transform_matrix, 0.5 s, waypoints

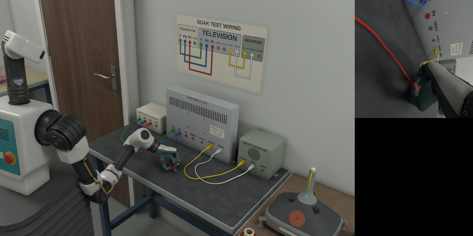R 482 -357 782, -22 -48 -85, 88 -48 5, 6, tips 17 31 106, 18 61 108, 6 44 74, -10 40 66, -22 39 60. Base. Camera -699 -936 1703, 81 38 -44, 43 -90 0
matrix: 0.427 0.878 -0.217 0.482 0.736 -0.476 -0.481 -0.357 -0.525 0.045 -0.850 0.782; gripper: 0.006; thumb: 0.017 0.031 0.106; index: 0.018 0.061 0.108; middle: 0.006 0.044 0.074; ring: -0.010 0.040 0.066; little: -0.022 0.039 0.060
base: 0.000 0.000 0.000

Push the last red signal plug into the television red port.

matrix: 0.420 0.879 -0.226 0.479 0.739 -0.476 -0.477 -0.355 -0.527 0.034 -0.849 0.777; gripper: 0.000; thumb: 0.020 0.056 0.092; index: 0.023 0.037 0.092; middle: 0.006 0.044 0.071; ring: -0.010 0.040 0.063; little: -0.021 0.039 0.057
base: 0.000 0.001 0.000
